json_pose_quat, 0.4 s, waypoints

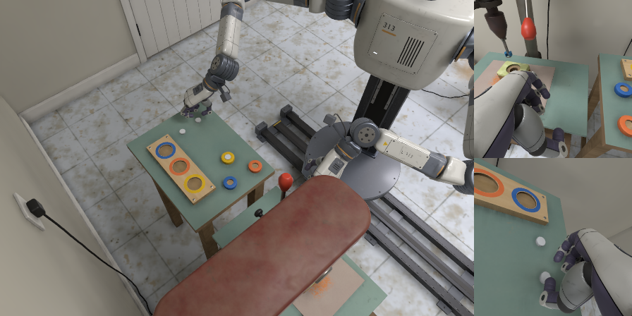R 515 -494 756, 4 -3 -100, 75 -66 5, 15, tips 17 25 106, 17 67 107, 7 44 74, -10 40 66, -21 39 59. L 556 -50 813, 15 -55 -82, -97 -26 0, 33, tips 15 -14 109, 16 -80 109, 6 -44 74, -10 -40 66, -22 -40 59. Base. Camera 1076 112 1734, -43 -33 -84, -58 81 -3
{"right": {"position": [0.515, -0.494, 0.756], "rotation": [0.023, 0.910, 0.414, 0.012], "gripper": 0.015, "thumb": [0.017, 0.025, 0.106], "index": [0.017, 0.067, 0.107], "middle": [0.007, 0.044, 0.074], "ring": [-0.010, 0.040, 0.066], "little": [-0.021, 0.039, 0.059]}, "left": {"position": [0.556, -0.050, 0.813], "rotation": [0.182, 0.757, -0.580, 0.240], "gripper": 0.033, "thumb": [0.015, -0.014, 0.109], "index": [0.016, -0.080, 0.109], "middle": [0.006, -0.044, 0.074], "ring": [-0.010, -0.040, 0.066], "little": [-0.022, -0.040, 0.059]}, "base": [0.000, 0.000, 0.000]}

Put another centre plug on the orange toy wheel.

{"right": {"position": [0.510, -0.503, 0.743], "rotation": [0.019, 0.912, 0.409, 0.009], "gripper": 0.014, "thumb": [0.017, 0.026, 0.106], "index": [0.017, 0.068, 0.108], "middle": [0.007, 0.043, 0.074], "ring": [-0.010, 0.041, 0.066], "little": [-0.021, 0.039, 0.060]}, "left": {"position": [0.557, -0.049, 0.812], "thumb": [0.016, -0.014, 0.109]}}
